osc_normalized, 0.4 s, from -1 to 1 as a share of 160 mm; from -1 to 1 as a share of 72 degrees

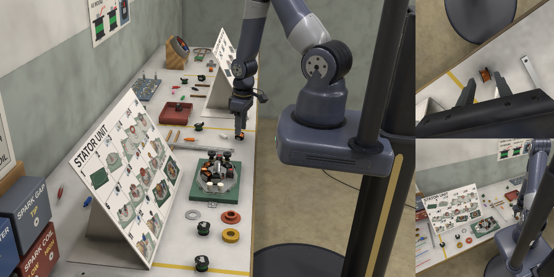R 310 -131 843, 0 0 -100, 19 98 0, 42. Base. Camera 136 1190 1483, 19 -87 -46, -97 -22 2

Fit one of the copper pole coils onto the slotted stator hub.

[0.001, 0.004, -0.156, 0.000, 0.000, 0.008, 0.24, 0.000, 0.000, 0.000]
